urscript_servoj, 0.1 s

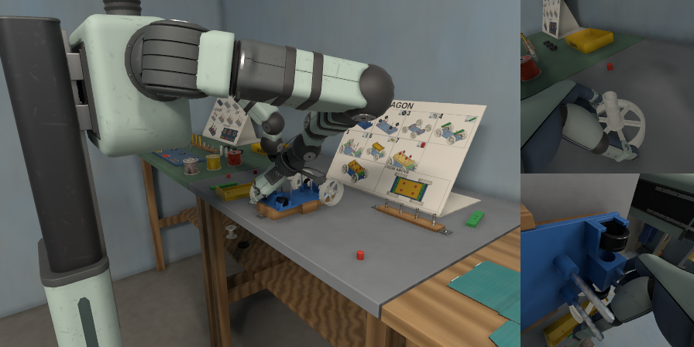R joints 79 28 73 101 37 -21 136, 377 44 48, 26 80 -54, -91 2 -40, 60, tips 13 -10 103, 13 88 104, 6 37 61, -9 34 54. L joints 94 7 33 77 55 32 76, 622 223 20, 58 -15 -80, -26 -97 0, 49, tips 13 3 105, 14 -80 107, 5 -36 56, -8 -34 50. Torso joints 759. Base. Camera -120 -728 374, 51 81 -28, 84 -54 -4
servoj([1.3844, 0.4898, 1.2761, 1.7545, 0.6417, -0.3711, 2.3824]) # right
rq_move(65) # right
set_thumb([0.013, -0.010, 0.103]) # right
set_index([0.013, 0.088, 0.104]) # right
set_middle([0.006, 0.037, 0.061]) # right
set_ring([-0.009, 0.034, 0.054]) # right
servoj([1.6413, 0.1300, 0.5833, 1.3394, 0.9533, 0.5623, 1.3280]) # left
rq_move(100) # left
set_thumb([0.013, 0.003, 0.105]) # left
set_index([0.014, -0.080, 0.107]) # left
set_middle([0.005, -0.036, 0.056]) # left
set_ring([-0.008, -0.034, 0.050]) # left
set_torso([0.759])
set_base([0.000, 0.000, 0.0000])

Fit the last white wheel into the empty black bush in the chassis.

servoj([1.4106, 0.5142, 1.2945, 1.8237, 0.6532, -0.3528, 2.4257]) # right
set_middle([0.006, 0.036, 0.062]) # right
set_ring([-0.009, 0.034, 0.056]) # right
servoj([1.6519, 0.1351, 0.5854, 1.3507, 0.9555, 0.5601, 1.3286]) # left
rq_move(147) # left
set_thumb([0.013, -0.020, 0.105]) # left
set_index([0.013, -0.063, 0.108]) # left
set_middle([0.005, -0.036, 0.054]) # left
set_ring([-0.008, -0.034, 0.049]) # left
